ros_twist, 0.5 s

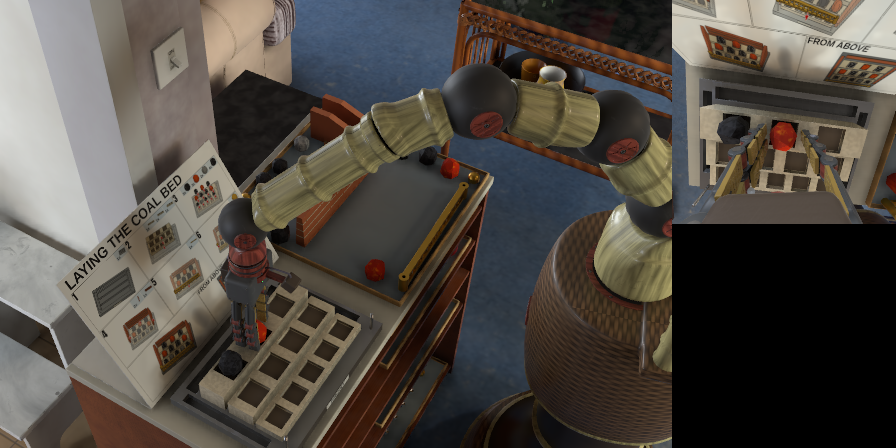R 688 284 88, 0 0 -100, -7 -100 0, 54. Base. Camera 297 1135 1369, 18 -65 -73, -96 -28 1

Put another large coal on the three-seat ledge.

twist: {linear: {x: 0.006, y: -0.108, z: 0.120}, angular: {x: 0.00, y: 0.00, z: 0.00}}
gripper: {position: 0.054}
cmd_vel: {linear: {x: 0.000, y: 0.000}, angular: {z: 0.000}}
